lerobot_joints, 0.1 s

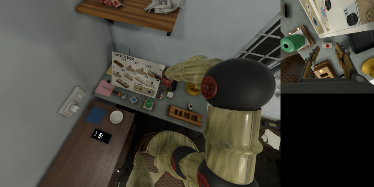R joints -19 -5 49 100 -1 35 137, 453 140 77, 1 -1 -100, 88 -47 1, 60. Torso joints 214. Base. Camera 36 209 854, 44 12 -89, 26 -97 0
{"j1.pos": -18.5, "j2.pos": -4.9, "j3.pos": 49.1, "j4.pos": 100.3, "j5.pos": -0.7, "j6.pos": 35.0, "j7.pos": 137.2, "grip.pos": 45, "t1.pos": 213.5, "forward.pos": 0.0, "left.pos": 0.0, "turn_left.pos": 0.0}

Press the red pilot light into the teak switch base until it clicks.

{"j1.pos": -18.5, "j2.pos": -3.3, "j3.pos": 50.3, "j4.pos": 99.7, "j5.pos": -0.7, "j6.pos": 32.8, "j7.pos": 137.2, "grip.pos": 45, "t1.pos": 213.5, "forward.pos": 0.0, "left.pos": 0.0, "turn_left.pos": 0.0}
